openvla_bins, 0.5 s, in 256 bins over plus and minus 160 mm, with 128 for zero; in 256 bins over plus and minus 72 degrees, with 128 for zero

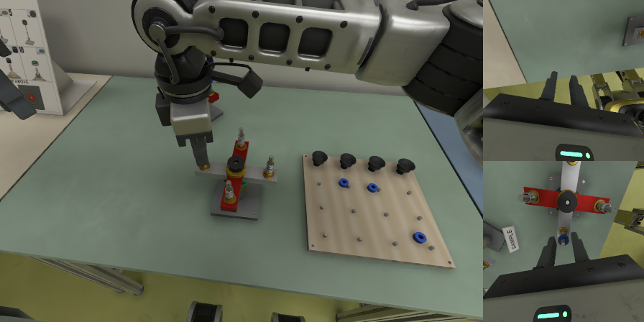R -71 -18 390, 0 63 78, 19 77 -61, 29. L -313 -78 307, 0 63 78, 87 38 -30, 25. Base. Camera 1242, 0 -63 -78

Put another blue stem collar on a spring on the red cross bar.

157 108 103 128 130 130 68 128 128 128 128 128 128 57 128 128 128
